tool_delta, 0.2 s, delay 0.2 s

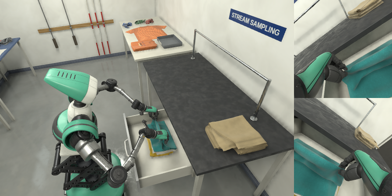R 49 1069 853, 17 97 15, 95 -20 25, 1, tips 16 36 124, 22 51 126, 8 53 125, -13 47 122, -27 49 110. L -4 1069 1068, 22 97 -5, -95 20 -24, 0, tips 16 -37 124, 22 -52 126, 2 -48 125, -13 -47 121, -28 -49 109. Base. Camera 1830, -4 62 78, 100 7 0

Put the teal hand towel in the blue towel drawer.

R499490505501500500499t505541477i496475487m498488494r500500500l500500500 L501511505498500500500t505459477i496526487m503510494l500500500 B500500500
